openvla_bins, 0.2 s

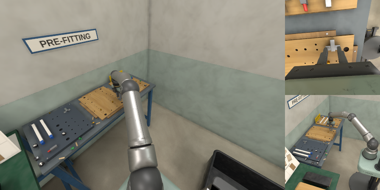R -215 16 994, 0 78 63, 78 40 -48, 28. Base. Camera 673, 0 -77 -63

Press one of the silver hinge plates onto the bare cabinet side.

128 128 128 128 128 128 64 128 128 128
